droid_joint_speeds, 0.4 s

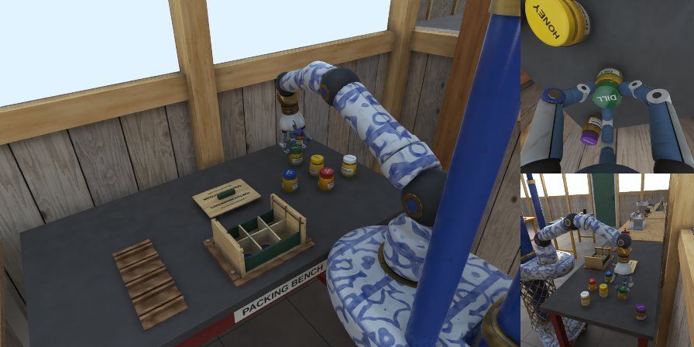R joints 7 60 -8 50 -2 69 -43, 677 -147 68, 0 -15 -99, 83 55 -9, 38, tips 0 -27 146, 22 14 146, -23 14 146. Torso joints 544. Base. Camera -235 567 660, 73 -45 -52, -54 -84 -5

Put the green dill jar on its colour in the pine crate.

[0.01, -0.07, 0.00, -0.11, 0.00, 0.18, -0.02, 0.84, 0.000, -0.004, 0.002, 0.002, 0.001, 0.002, -0.004, 0.001, 0.002, 0.000, 0.000, 0.000, 0.000]
